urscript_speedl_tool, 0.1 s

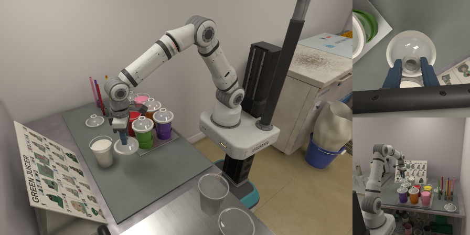R -201 585 648, -1 100 0, 4 0 -100, 31. Base. Camera 757, 0 59 80, 100 -1 0

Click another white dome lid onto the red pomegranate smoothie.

speedl(in_tool([-0.058, -0.187, -0.111, 0.00, 0.00, 0.00]), a=5)
rq_move(186)
set_base([0.000, 0.000, 0.00])
